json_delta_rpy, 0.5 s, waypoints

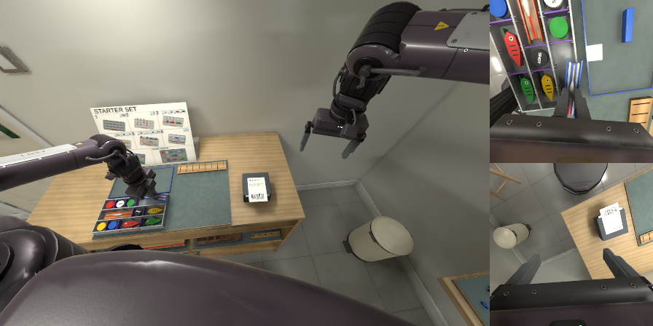R 496 -127 1188, 0 0 -100, 0 100 0, 110. L 345 465 916, 0 0 -100, 99 11 0, 10. Base. Camera 128 20 1553, 59 14 -80, 23 -97 0

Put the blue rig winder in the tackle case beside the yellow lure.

{"right": {"position": {"x": 0.1, "y": -0.2, "z": -0.2}}, "left": {"position": {"x": -11.8, "y": 18.2, "z": -5.2}, "rotation": {"roll": 0.1, "pitch": 0.1, "yaw": 12.8}, "grip": 0.07}}
